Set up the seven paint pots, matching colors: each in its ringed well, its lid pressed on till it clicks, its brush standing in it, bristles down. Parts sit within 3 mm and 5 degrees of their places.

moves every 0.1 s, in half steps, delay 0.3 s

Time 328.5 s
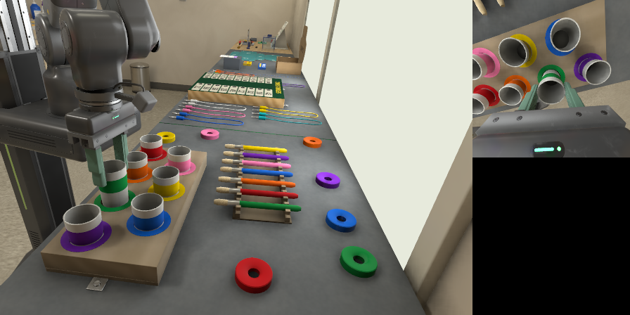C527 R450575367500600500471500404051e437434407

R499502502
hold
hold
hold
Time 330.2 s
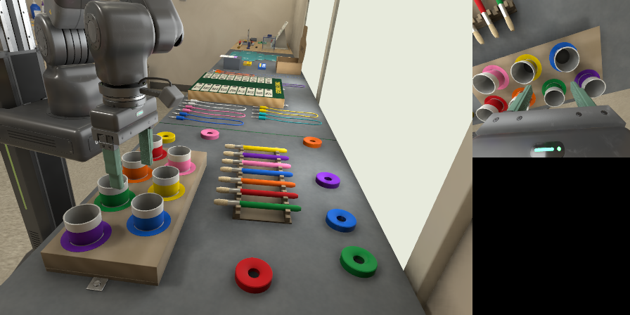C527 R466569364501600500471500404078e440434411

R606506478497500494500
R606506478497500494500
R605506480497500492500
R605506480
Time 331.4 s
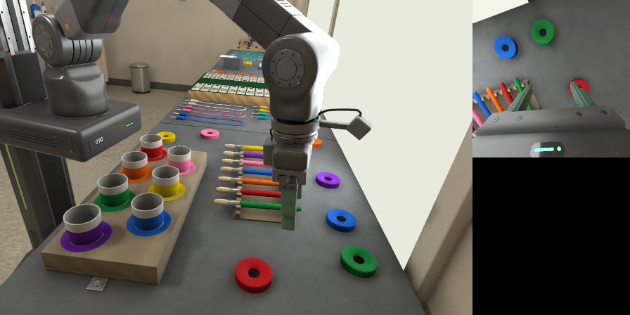C527 R536574350513599496471500404078e473463405

R583516484497500496500
R557516489
R530514495
R510508498
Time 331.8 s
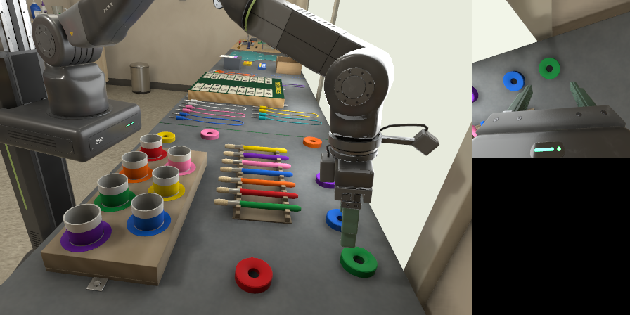C527 R557578346516599495471500404078e483479403

hold
hold
hold
R499508502
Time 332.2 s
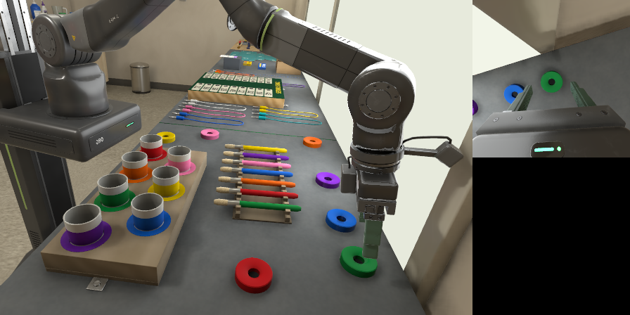C527 R561580345517598495471500404078e486484402

R499518502
R497534501
R496544503
R496544503
R499534502
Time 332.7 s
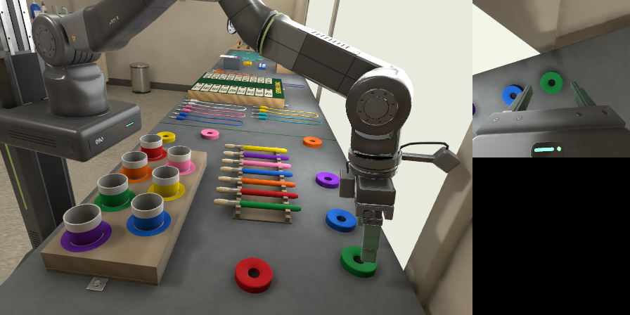C527 R561584345517598495471500404078e486487402

R499524502
R499516502
hold
hold
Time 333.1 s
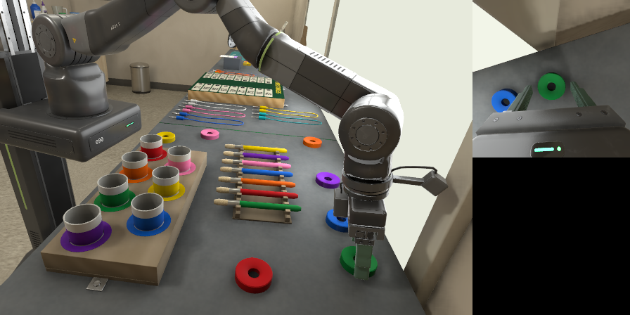C527 R561592345517598495471500404078e488491401

R497498501500500500465
hold
hold
R499498502
hold
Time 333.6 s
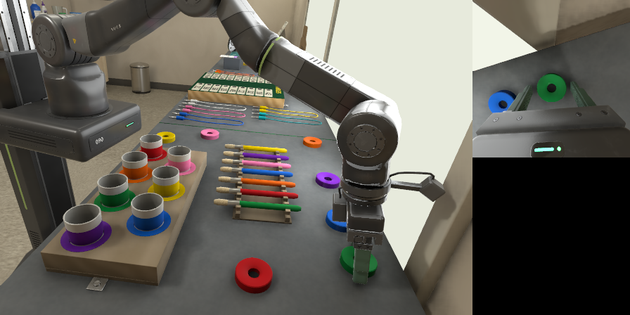C527 R561594345517598495471500404078e488492401

hold
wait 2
R499484502
R495470502
R474456507
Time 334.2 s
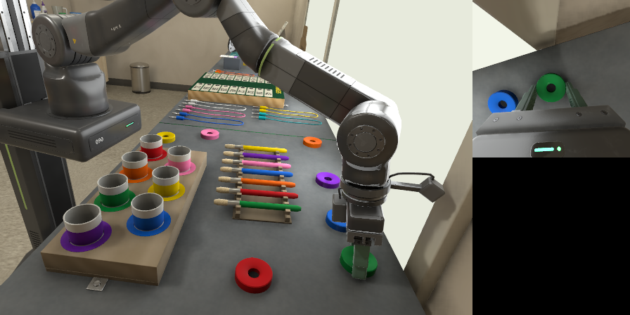C527 R561594345517598495471500404058e488492401

R451452513
R424452517
R404460520
R394466522
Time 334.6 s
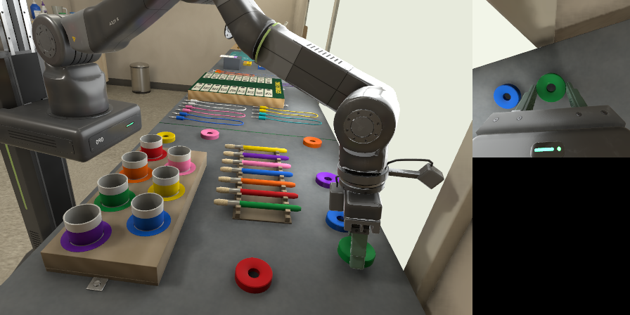C527 R556586346517598495471500404058e484482402

R393472523
R393476523
R392478525
R390478524
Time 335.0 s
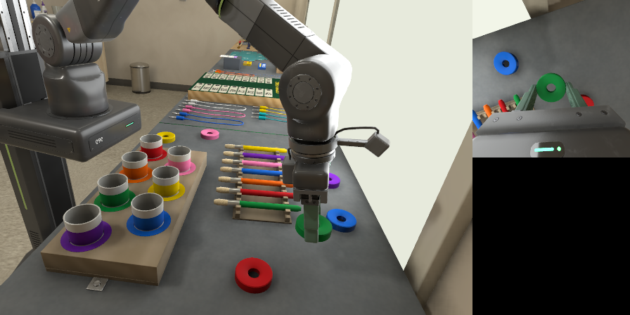C527 R534578350517598495471500404058e472462404

R391478522
R393478523
R393478523
R393478523
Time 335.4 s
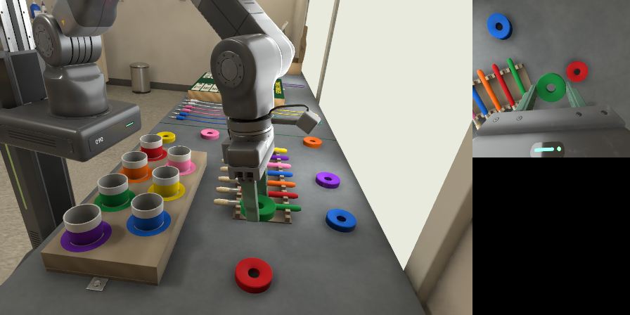C527 R511574355517598495471500404058e460448407

R392478525
R390480524
R391480522
R391482522
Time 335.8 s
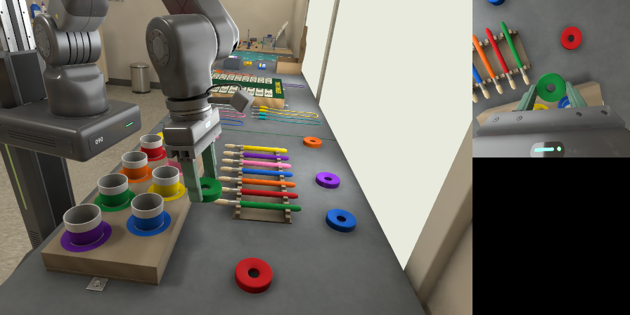C527 R487569360517598495471500404058e446437410

R393488523
R400498523
R416508519
R444518512
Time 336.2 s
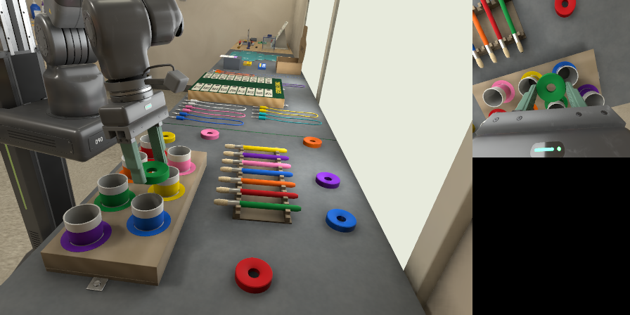C527 R464566365517598495471500404058e433430413

R471522508
R491514504
R498504504
hold
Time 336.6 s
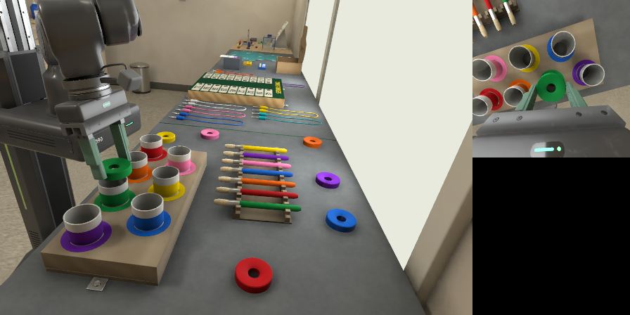C527 R451569367517598495471500404058e429429412

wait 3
R500498500
hold
R500500500
hold
hold
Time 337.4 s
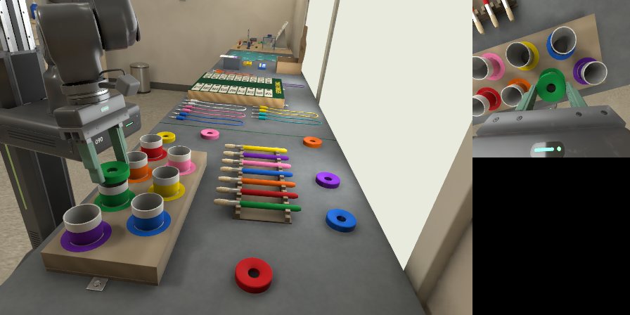C527 R451570367517598495471500404058e429429411

hold
R499506502
R499512502
R499516502
R499516502
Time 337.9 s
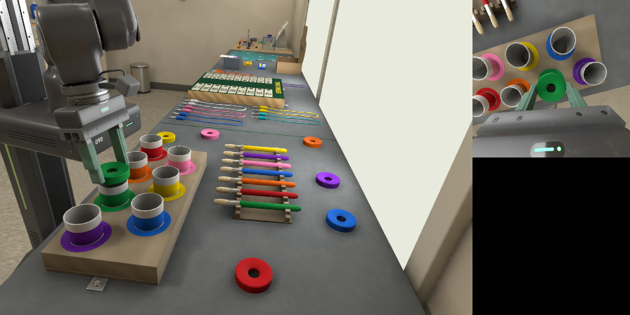C527 R451570367517598495471500404058e429430410

R499514502
R499516502
R500522500
R500526500
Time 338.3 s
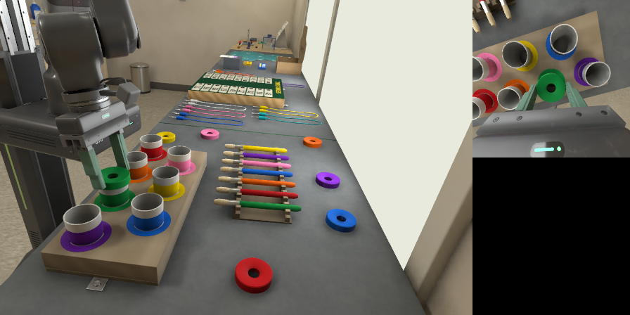C527 R451573367517598495471501404058e431431408

R498520504
R501522503
hold
hold
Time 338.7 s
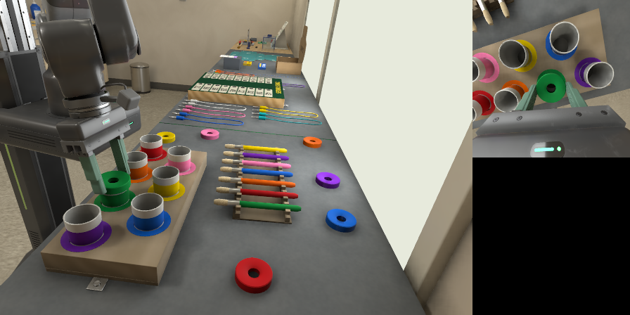C527 R450576367517598494471499404058e432432406

R502510501
R502502501502500501520
R502500501
R502500501
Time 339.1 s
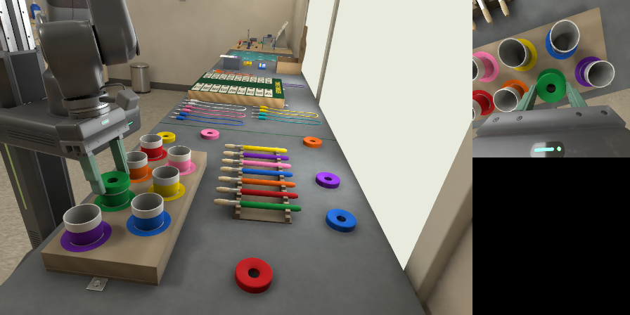C527 R450576367517598494471500404058e432433406

R502498501
hold
hold
hold
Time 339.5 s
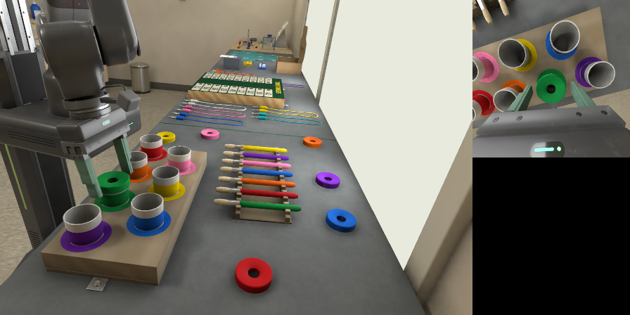C527 R451576367517598495471500404078e432433406

R499488502
R501476503
R508468502
R521468502
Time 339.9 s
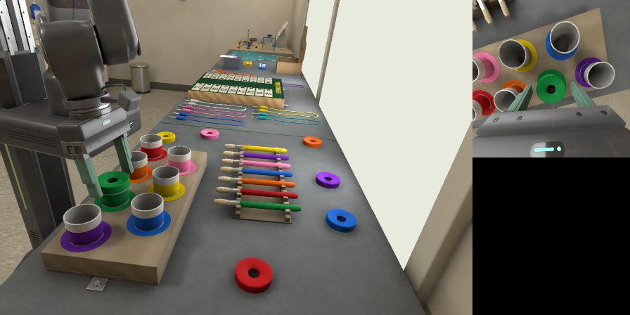C527 R451575367517598495471500404078e432432407

R545478505
R567490506
R588498505501500503500
R599502504502500505500
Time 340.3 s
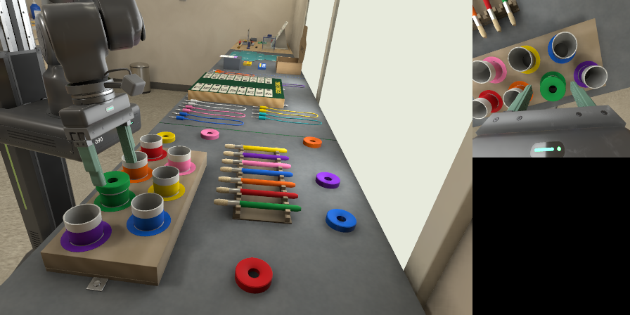C527 R456569367517598495471500404078e431429412

R603506506502500505500
R601506505501500503500
R601506505501500503500
R601508505502500505500
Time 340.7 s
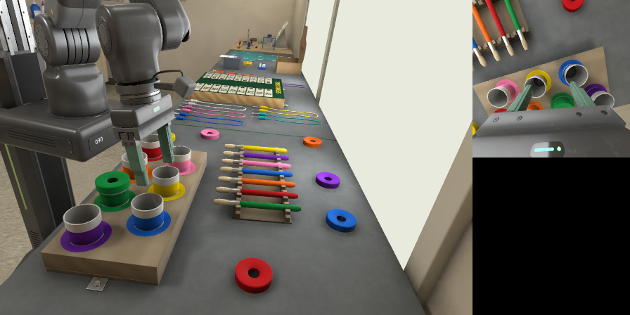C527 R476569368513599496471500404078e442433414

R600508507502500505500
R600508507501500503500
R601508505501500503500
R601508505503500504500
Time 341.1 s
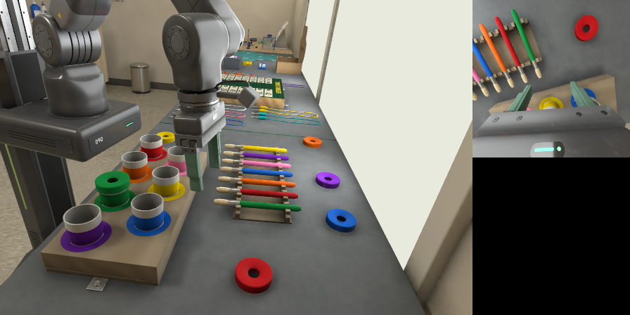C527 R499571369509600497471500404078e455440415

R601508505503500504500
R600506507500500504500
R600506507500500504500
R601508505503500504500
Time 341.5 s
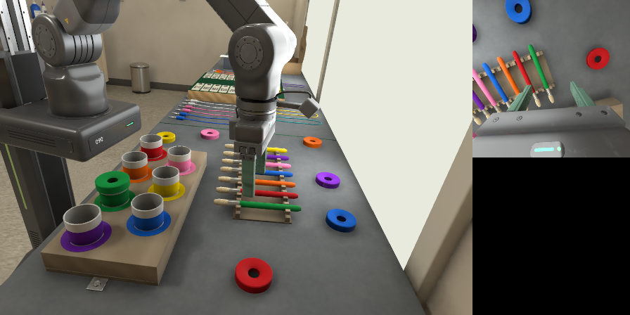C527 R521573370506600499471500404078e467450415

R599510504503500504500
R598512506501500503500
R590514504501500503500
R577518504
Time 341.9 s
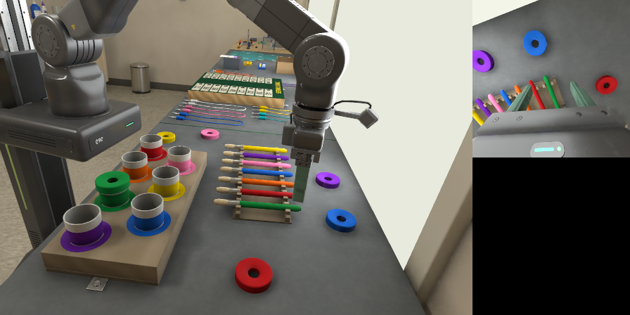C527 R543575371502600500471500404078e480464416

R553518503
R528514503
R511508501
hold
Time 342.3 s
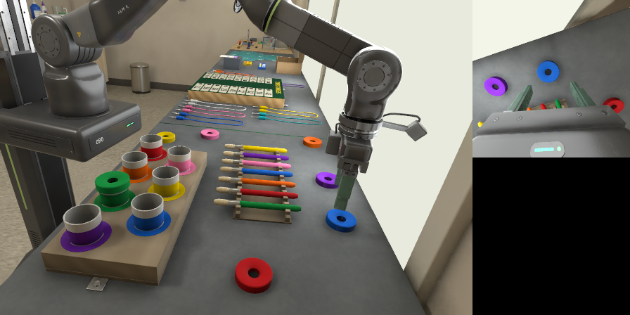C527 R560579372500600500471500404078e489479416

hold
hold
hold
hold
R497496501
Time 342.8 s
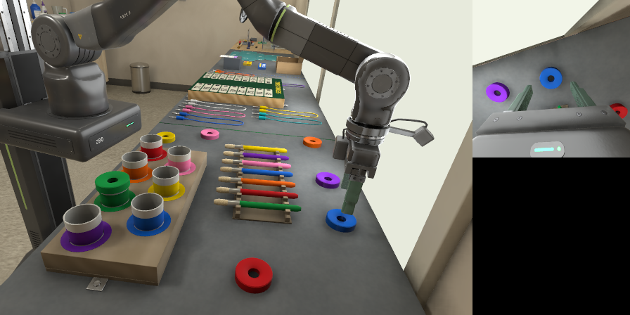C527 R562580372500600500471500404078e490481416

hold
R497498501
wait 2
R499506502
R499518502
R499534502
R499546502
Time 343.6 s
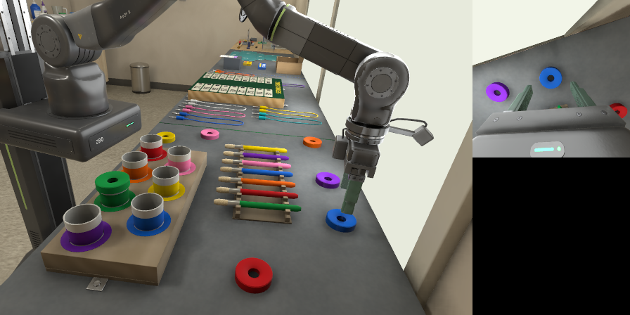C527 R561580372500600500471500404078e490481416

R499544502
R499534502
R497524501
R497516501
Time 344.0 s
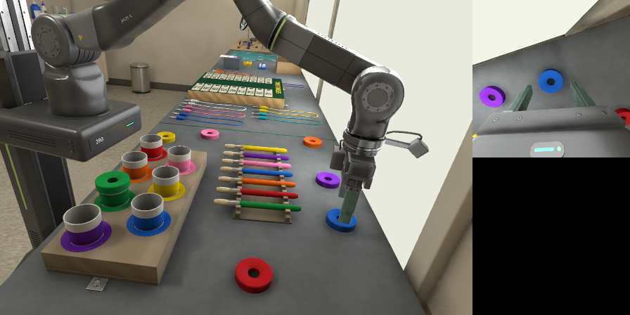C527 R562589372500600500471500404078e492486415

R497508501
hold
hold
R499498502500500500465
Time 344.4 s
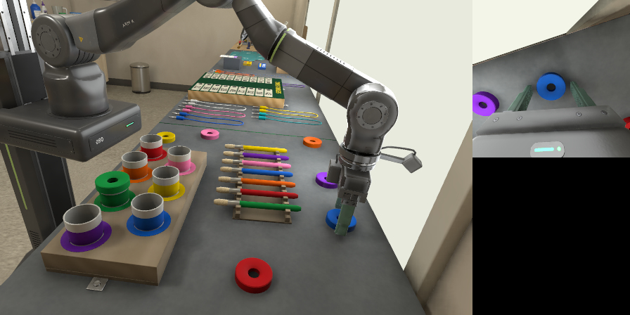C527 R561594372500600500471500404078e493488415

hold
hold
hold
hold
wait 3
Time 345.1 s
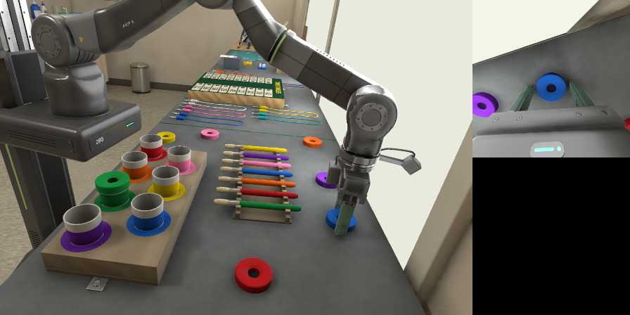C527 R562594373500600500471500404058e493488415

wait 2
R498488499
R496474500
R479460498
R458454494
R435454486
